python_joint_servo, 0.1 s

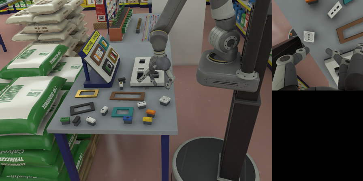R joints -34 10 -9 141 -4 36 26, 347 142 98, -4 0 -100, 97 -24 -4, 54, tips 0 -40 176, 30 122 159, 0 38 178, -30 124 157. Torso joints 821. Base. Camera 57 1186 773, 33 -77 -55, -94 -35 -7
arm.servo_j([-0.590, 0.176, -0.153, 2.466, -0.073, 0.622, 0.451])
arm.gripper.move(0.054)
arm.move_thumb(0.000, -0.040, 0.176)
arm.move_index(0.030, 0.122, 0.159)
arm.move_middle(0.000, 0.038, 0.178)
arm.move_ring(-0.030, 0.124, 0.157)
torso.move(0.821)
base.move(0.000, 0.000, 0.000)

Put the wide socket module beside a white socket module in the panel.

arm.servo_j([-0.672, 0.188, -0.117, 2.491, -0.039, 0.568, 0.624])
arm.move_index(0.030, 0.125, 0.156)
arm.move_ring(-0.030, 0.124, 0.158)
